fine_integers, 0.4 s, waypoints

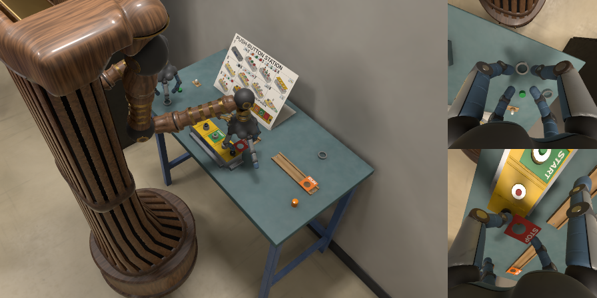R 435 -312 98, 1 0 -100, 95 -31 1, 64, tips 0 -41 179, 129 0 171, 0 42 179, -135 0 167. L 402 192 87, -1 0 -100, -87 50 1, 56, tips 0 37 179, 38 0 179, 0 -38 179, -38 0 179. Base. Camera -389 -1063 1458, 43 45 -78, 73 -68 1
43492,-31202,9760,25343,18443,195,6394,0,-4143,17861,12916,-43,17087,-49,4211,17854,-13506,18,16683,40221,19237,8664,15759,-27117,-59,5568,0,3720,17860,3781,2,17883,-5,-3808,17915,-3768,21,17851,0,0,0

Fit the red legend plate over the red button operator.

40392,-25086,9621,25366,18548,30,4939,0,-3680,17715,13530,-40,16625,-27,3592,17632,-13509,19,16699,40221,19264,8663,15757,-27115,-50,5536,0,3780,17883,3795,54,17891,-9,-3795,17920,-3854,56,17873,-7,-4,0
